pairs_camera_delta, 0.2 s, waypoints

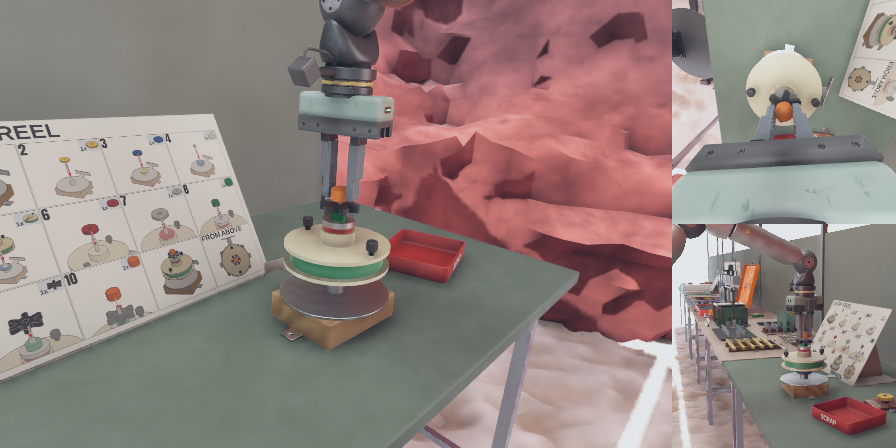R 6 -46 574, -6 94 32, -87 -21 45, 24. Camera 333, 6 -94 -32

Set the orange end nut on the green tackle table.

position x=+1 y=-2 z=-2 rotation rx=+1.5 ry=-25.5 rz=-8.8 grip=-24
